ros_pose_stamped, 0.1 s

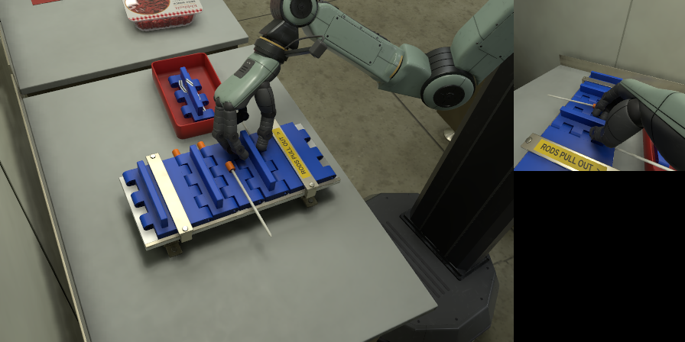R 584 -170 100, 7 45 -89, 99 -14 1, 22, tips 19 35 149, 31 76 150, 8 77 149, -13 50 71. Camera 968 328 822, -39 -48 -78, -83 55 8
pose: {position: {x: 0.5843, y: -0.1702, z: 0.0995}, orientation: {x: -0.732, y: -0.639, z: -0.181, w: 0.151}}
gripper: {position: 0.0223}
thumb: {thumb_x: 0.0192, thumb_y: 0.0354, thumb_z: 0.1485}
index: {index_x: 0.0306, index_y: 0.0763, index_z: 0.1499}
middle: {middle_x: 0.0079, middle_y: 0.0774, middle_z: 0.1494}
ring: {ring_x: -0.0134, ring_y: 0.0504, ring_z: 0.0713}

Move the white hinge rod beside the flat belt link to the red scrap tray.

gripper: {position: 0.0244}
thumb: {thumb_x: 0.0193, thumb_y: 0.0345, thumb_z: 0.1485}
index: {index_x: 0.0306, index_y: 0.0769, index_z: 0.1499}
middle: {middle_x: 0.0078, middle_y: 0.0782, middle_z: 0.1495}
ring: {ring_x: -0.0134, ring_y: 0.0495, ring_z: 0.0776}
